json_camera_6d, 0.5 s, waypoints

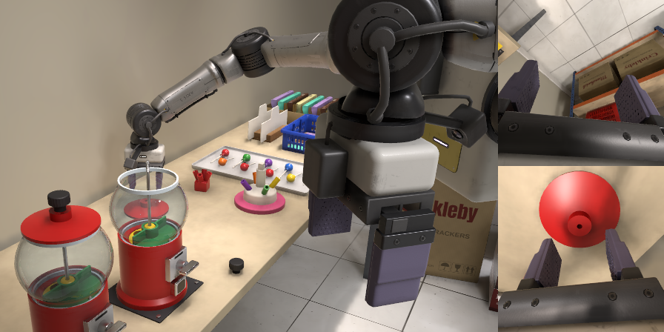R -266 47 1398, -4 93 38, -100 -3 -4, 56. L 88 68 436, -4 93 38, 30 37 -88, 94. Base. Camera 649, 4 -93 -38
{"right": {"position": [-0.266, 0.047, 1.398], "rotation": [0.027, 0.377, -0.926, -0.999, -0.025, -0.040], "gripper": 0.056}, "left": {"position": [0.088, 0.068, 0.436], "rotation": [0.953, -0.081, 0.291, 0.300, 0.369, -0.880], "gripper": 0.094}, "base": [0.000, 0.000, 0.000]}

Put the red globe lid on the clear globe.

{"right": {"position": [-0.268, 0.082, 1.403], "rotation": [0.033, 0.377, -0.926, -0.999, -0.021, -0.044], "gripper": 0.056}, "left": {"position": [0.088, 0.068, 0.436], "rotation": [0.953, -0.080, 0.291, 0.299, 0.369, -0.880], "gripper": 0.094}, "base": [0.000, 0.000, 0.000]}
